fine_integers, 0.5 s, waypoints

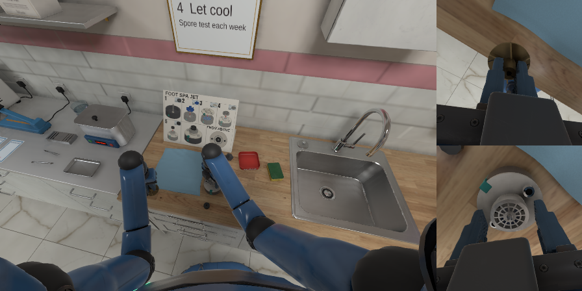R 505 8 70, 0 0 -100, 78 63 0, 62. L 461 284 107, 4 1 -100, 18 -98 0, 17. Base. Camera 106 -3 840, 62 -2 -78, -4 -100 0
50489,769,7011,-13483,-28349,55,6176,46106,28425,10652,-31242,-2827,-586,1668,0,0,0

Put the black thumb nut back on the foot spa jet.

45921,2355,9800,-9333,-29990,15,4376,46117,28421,10657,-31241,-2827,-586,0,16,4,0
